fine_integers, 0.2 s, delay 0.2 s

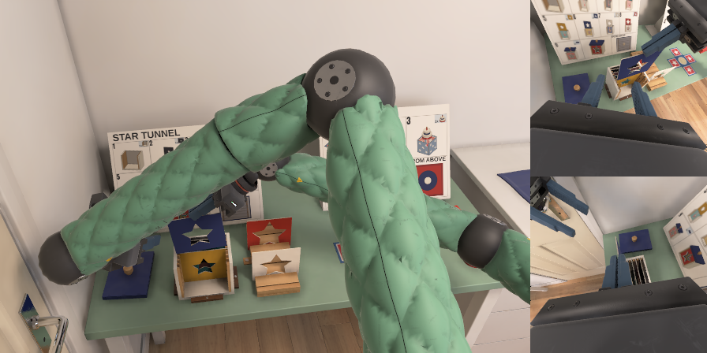R 807 422 1057, 8 78 -62, 100 -10 0, 1. L 747 536 1068, 67 -48 -56, -58 -81 0, 48. Base. Camera 68 445 1719, 77 -19 -61, -24 -97 0
80719,42241,105694,-17714,-16082,-8631,130,74701,53579,106811,24250,-7744,12888,4808,0,0,0

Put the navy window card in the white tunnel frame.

80744,42173,104886,-17698,-16082,-8626,35,74696,53592,106810,24253,-7744,12881,4808,-1,6,2
